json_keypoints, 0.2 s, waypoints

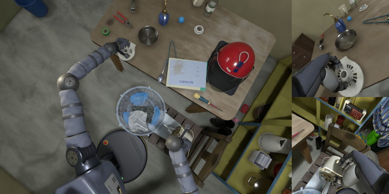R 547 31 930, 8 23 -97, 47 -87 -17, 32, tips 15 23 124, 21 70 125, 4 71 125, -12 71 122, -27 73 109. L 491 729 847, 0 0 -100, -82 -57 0, 51, tips 15 -14 125, 21 -79 125, 4 -80 125, -12 -80 122, -28 -82 109. Camera 413 237 1897, 5 12 -99, 89 -45 -1
{"right": {"points": [537.6, 2.9, 1046.5, 534.7, 53.5, 934.6, 559.1, 8.0, 925.7], "thumb": [14.9, 23.1, 124.2], "index": [20.9, 70.2, 125.0], "middle": [4.2, 70.8, 124.9], "ring": [-12.3, 71.0, 121.7], "little": [-27.4, 72.9, 109.3]}, "left": {"points": [490.6, 729.6, 967.2, 461.7, 709.3, 847.2, 519.9, 749.2, 847.2], "thumb": [14.8, -14.0, 124.6], "index": [20.8, -79.4, 125.3], "middle": [4.2, -79.8, 125.3], "ring": [-12.2, -80.4, 121.6], "little": [-27.6, -82.1, 109.4]}}

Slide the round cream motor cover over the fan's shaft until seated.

{"right": {"points": [537.8, 2.7, 1046.2, 534.8, 53.3, 934.3, 559.2, 7.8, 925.4], "thumb": [15.5, 23.3, 123.7], "index": [20.8, 70.4, 125.0], "middle": [4.2, 70.8, 124.8], "ring": [-12.3, 70.9, 121.7], "little": [-27.3, 72.7, 109.3]}, "left": {"points": [491.1, 728.4, 949.9, 462.3, 708.2, 829.9, 520.5, 748.1, 829.9], "thumb": [14.7, -14.2, 124.6], "index": [20.8, -78.9, 125.3], "middle": [4.2, -79.5, 125.1], "ring": [-12.3, -81.0, 121.5], "little": [-27.5, -82.0, 109.4]}}
